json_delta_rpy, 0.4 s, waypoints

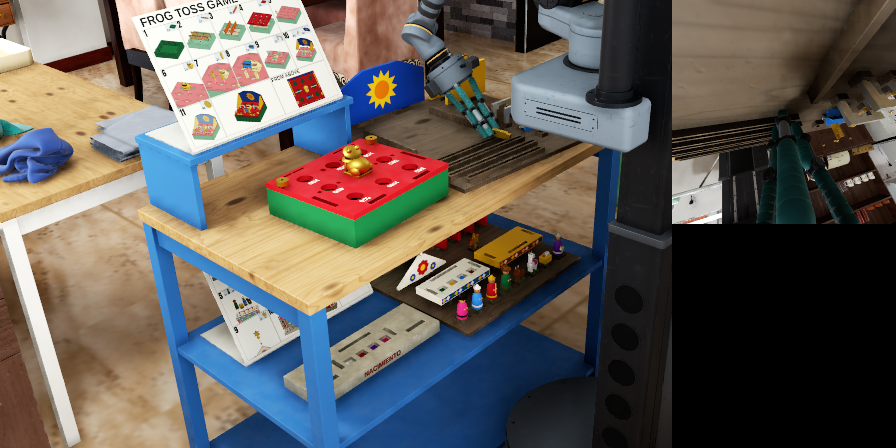R 465 -167 38, -59 -17 -79, 57 -77 -27, 21. Base. Camera -752 1366 816, 68 -57 -46, -67 -74 -8

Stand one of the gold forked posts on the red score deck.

{"arm": {"position": {"x": -1.1, "y": -0.1, "z": -1.3}, "rotation": {"roll": 0.2, "pitch": 0.0, "yaw": 0.0}, "grip": 0.00}, "base": {"forward": 0.1, "left": -0.5, "turn_left": 0.0}}
